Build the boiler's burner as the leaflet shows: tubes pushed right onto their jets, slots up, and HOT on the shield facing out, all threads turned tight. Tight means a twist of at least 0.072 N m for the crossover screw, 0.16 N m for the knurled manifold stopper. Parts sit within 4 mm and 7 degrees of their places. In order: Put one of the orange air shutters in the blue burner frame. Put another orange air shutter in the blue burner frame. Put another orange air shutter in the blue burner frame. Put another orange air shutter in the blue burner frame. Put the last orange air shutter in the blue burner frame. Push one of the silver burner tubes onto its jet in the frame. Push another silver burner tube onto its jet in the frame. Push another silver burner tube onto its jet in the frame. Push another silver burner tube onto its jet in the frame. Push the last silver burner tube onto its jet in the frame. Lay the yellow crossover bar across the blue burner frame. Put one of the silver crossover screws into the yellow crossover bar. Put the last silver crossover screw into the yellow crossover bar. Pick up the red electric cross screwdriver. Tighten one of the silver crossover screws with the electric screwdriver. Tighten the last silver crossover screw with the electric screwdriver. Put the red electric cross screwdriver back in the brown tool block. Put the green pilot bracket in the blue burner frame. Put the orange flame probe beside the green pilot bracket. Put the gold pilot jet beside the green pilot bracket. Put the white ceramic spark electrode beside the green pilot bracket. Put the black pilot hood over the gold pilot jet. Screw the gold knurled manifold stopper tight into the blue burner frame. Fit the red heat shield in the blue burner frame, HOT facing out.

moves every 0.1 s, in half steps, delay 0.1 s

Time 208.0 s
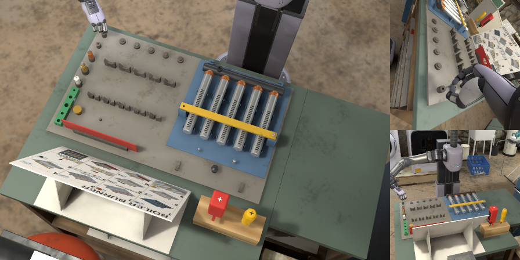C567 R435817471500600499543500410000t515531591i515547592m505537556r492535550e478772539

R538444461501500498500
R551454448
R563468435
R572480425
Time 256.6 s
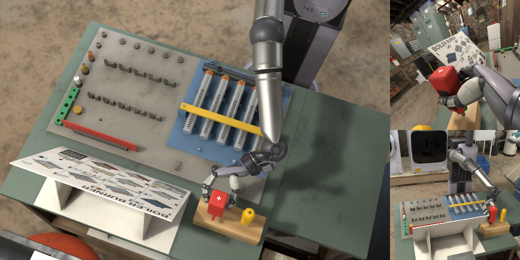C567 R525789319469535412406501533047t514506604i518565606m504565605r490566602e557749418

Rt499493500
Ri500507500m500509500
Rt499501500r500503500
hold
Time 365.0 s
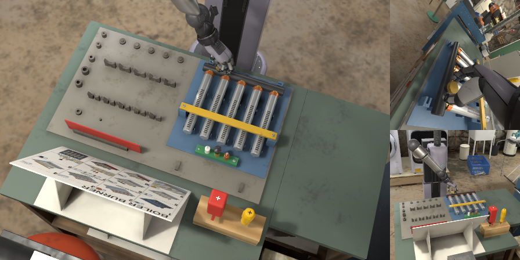C567 R532815434498600496590500456036t513515604i520563606m505564606r491534555e475714475

R494496498502352501500e593496460
R494498500501350502500
R496498501501350502500
R498500499501350502500e569546449
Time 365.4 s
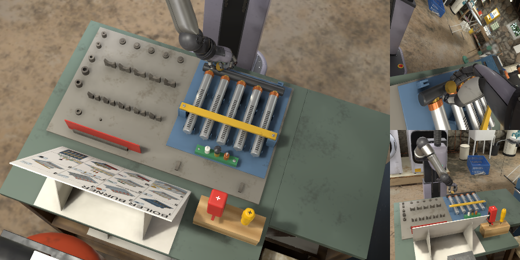C567 R531814434502600495593500536036t513515604i520563606m505564606r491534555e488715468

R498500499504364501500
R500500500504386501500
R500498500502420501500
hold
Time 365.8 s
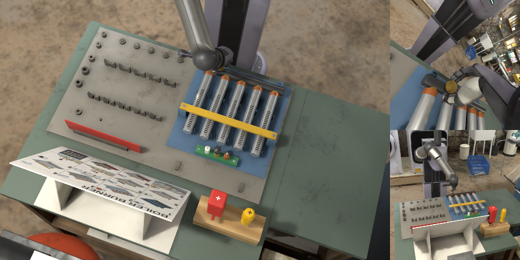C567 R531814434504600498550500587036t513515604i520563606m505564606r491534555e497721462

hold
hold
R501498502500498500500
hold
hold
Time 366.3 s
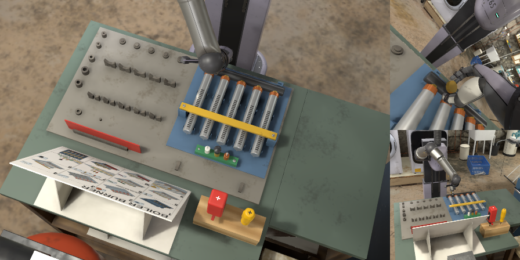C567 R531814434504600498543500590036t513515604i520563606m505564606r491534555e498722461

Rt500504501i500495500m500495500
Ri500494500m500494500
R502500501t500504500i500494499m500494499
Rt500505500i500494500m500494500
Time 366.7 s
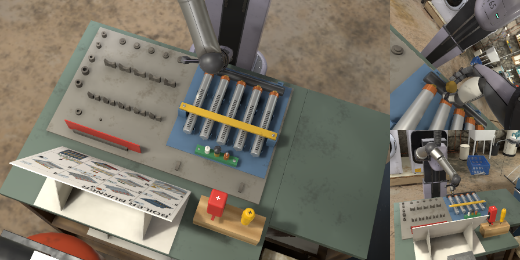C567 R531814434504600498542500591027t513519605i520558605m505559606r491534555e498722461

Rt500505500i500495500m500499500
Rt500505500i500501500
Rt500501499i500498499m500498499
Rt501512496i499492498m500491497r500500499
Rt502523492i498485496m500486495r500500497
Rt503530487i498482494m499483492
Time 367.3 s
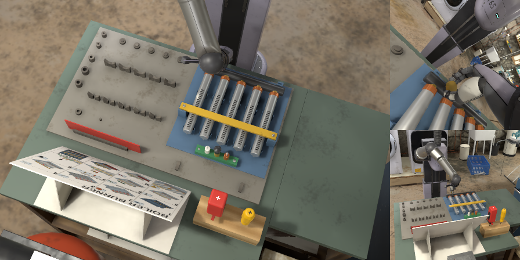C567 R531814434504600498543500590021t513523604i520555605m505557605r491534555e498722461

R500498500500504500500t502523492i498487496m499487495
R500498500500524500500i498488496r500500498
R502498501500550500500t501520493i498489497m500489496r500500498e482482513
R501498502499588502500t502522492i498488496m500488495r500500498
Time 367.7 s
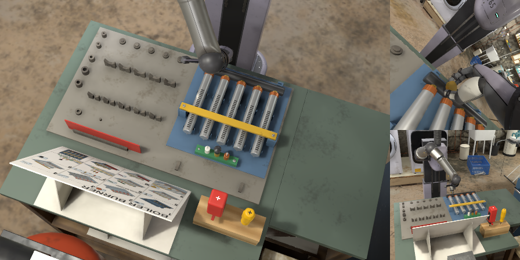C567 R531814434504600498548500588019t513523604i520554605m504556605r491534552e497721462

R503498503499618502500t502525490i498487495m500486494r500500498
R503498503500640500500t502521493i498489496m500488495r500501498
R504498501500650500500t502522492i498488496r500501498e435456550
R504498501501652498500t503526490i497487496m500487495r500501498
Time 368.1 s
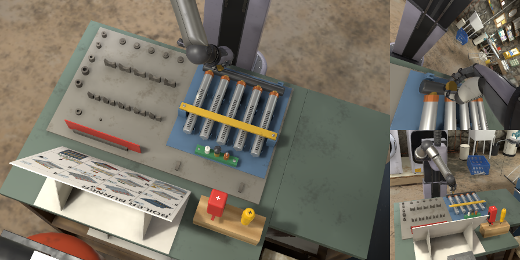C567 R531814434501600496590500543019t513523604i521554605m505556605r491535549e488715468

R504498501500652500500t503529488i497486495m500485494r500501498
R504500499500652500500t503530487i497485494m500485493
R502500501500652500500
R502500501501652502500
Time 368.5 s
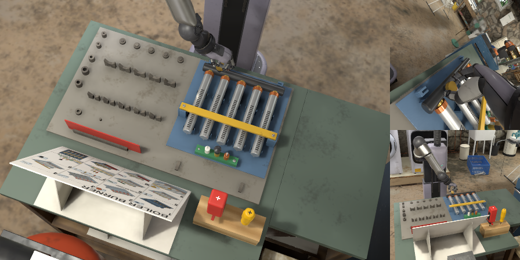C567 R532814434499600496592499461019t513523604i520553605m506555605r491536547e475714475

R500500500501652502500e428590483
R501500498499652502500
R501498498498652499500
R501498498498652501500
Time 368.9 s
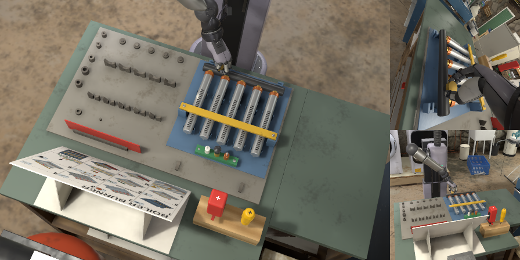C567 R532814434496600500533501406019t512524604i520554605m506556605r491536547e468726471

R501500498498654501500
R501500498498654501500e595534438
R501500498498652501500t505530487
R500498500498652501500
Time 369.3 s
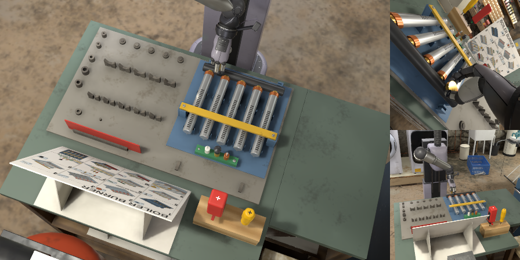C567 R532814433497600503451501413019t512523604i520553605m506556605r491536547e483731460

R498498499499652502500
R498500501499652502500e559532476
R498500501499652502500
R499498502500652500500e531528486
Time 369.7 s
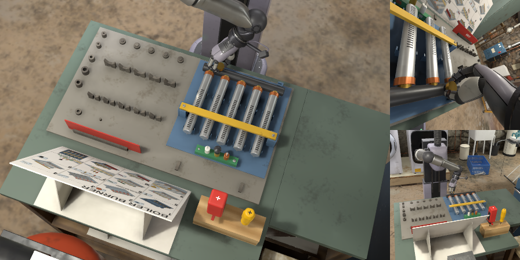C567 R532815433500600504402501478019t513523604i520553605m506556605r491536547e493737456

R499498502500652500500
R499498502500652500500
R499500502500652500500
R499500502500652500500
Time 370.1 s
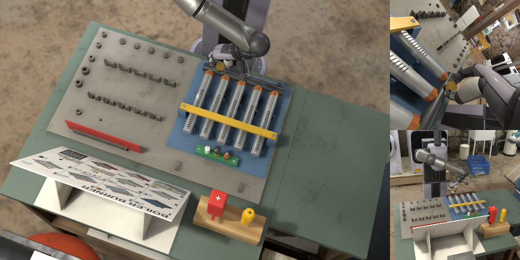C567 R531815433503600503419501558019t513523604i520554605m506556605r491536547e493742454

R499500502500652500500
R499500502500652500500e424520517
R499500502500652500500
R501500502500652500500
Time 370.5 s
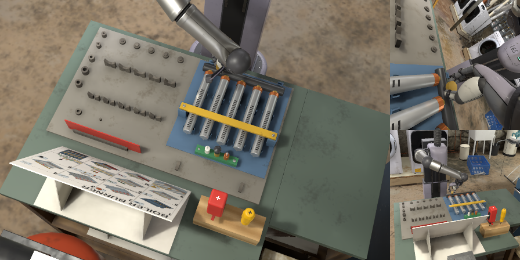C567 R531815433504600500489501599019t513523604i520554605m506556605r491536547e482745457

R501500502500652500500
R501500502500654500500
R501500502500654500500
R501500502501654498500
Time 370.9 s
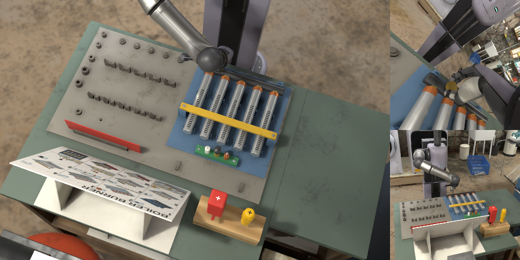C567 R531815434502600497567501574019t513524604i520554605m506556605r491536547e467743465

R501500502501648498500
R502498501499628498500
R502498501499602498500t509529487m498483493
R502498499499566498500
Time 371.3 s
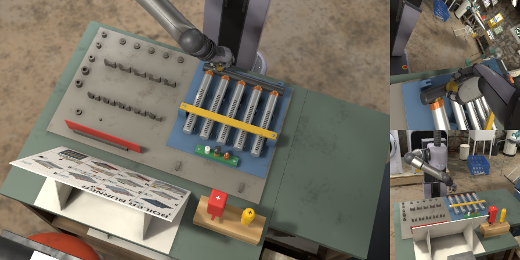C567 R531815435500600497600501506018t507524603i520553605m507557605r491536547e460733474

Rt514529487m498482492
hold
hold
hold
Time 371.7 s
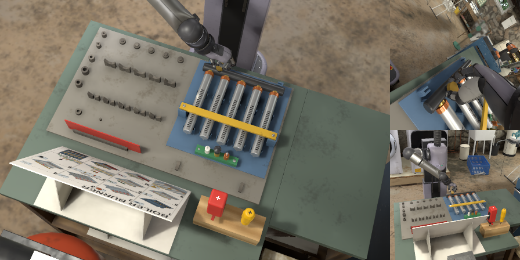C567 R531815435500600497599499485018t509524604i520552605m507557605r491536547e460729475

Rt512529486i498487495m497481491
Rt507516495i499494498m498490497
Rt499500500i499500500m501500500
Rt499498500i499502500m501501500
Rt500497500i499503500m501502500
Rt500497500i500503500m500503500
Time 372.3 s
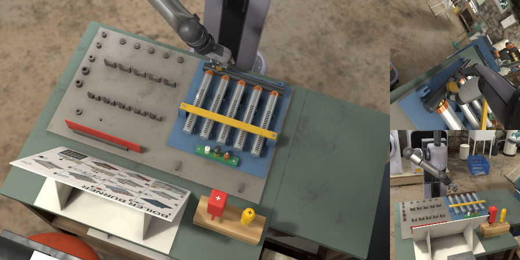C567 R531814434500600497599499484023t509522604i521555605m508560606r491536547e460729475

Rt501492500i500507500m499507499r500499502
Rt502494500i499508500m498505499r500499504
Ri499507500m498502500r500499504
Rt502499500i499503500m499499500r500499505
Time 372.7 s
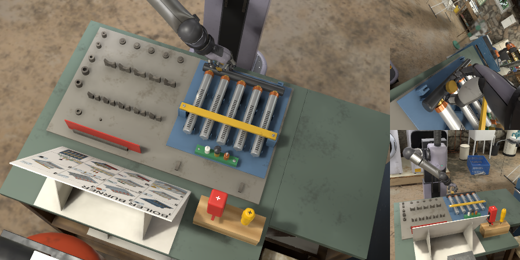C567 R531815434500600497599499484036t511515604i520563605m506565605r491535550e461729475

Rr500499504
Rr500499504
hold
Rm499500500
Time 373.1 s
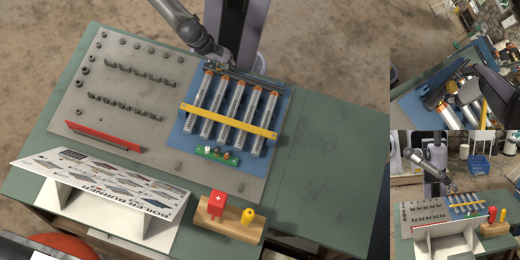C567 R531815434500600496599500485037t512515604i519564605m505564605r491534555e461729475

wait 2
R502492501t500504500i500496500m500495500
R502482501499498502500
R502470501499490502500t500504500i500496500m500495500
R502462501499478502500t500503500i500496500
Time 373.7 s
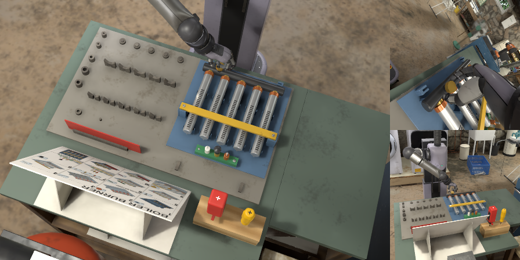C567 R531813434499600496599500486029t512519604i519560605m505560605r491534555e461728476

R502460501500458500500t501505500i500498500m500497499r500500499
R502466501500438500500t502516496i500493498m500492497r500500498
R500476500500420500500t502524492i499488497m500488496r500500497
R501484498500406500500t500499500i500499500m500500501r500500501
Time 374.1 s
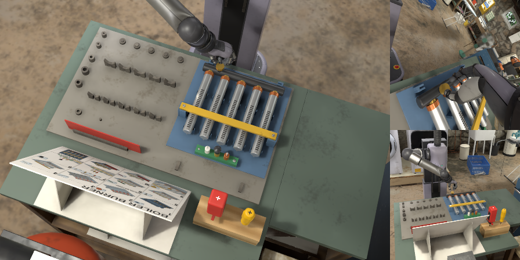C567 R531807434500600496599501514006t514533601i519552603m505551603r491534554e459733475

R502490499500398500500t499488504i501505502m500506503
R502490501502394499500
R504492501502392501500
R502492501502392501500i500501500
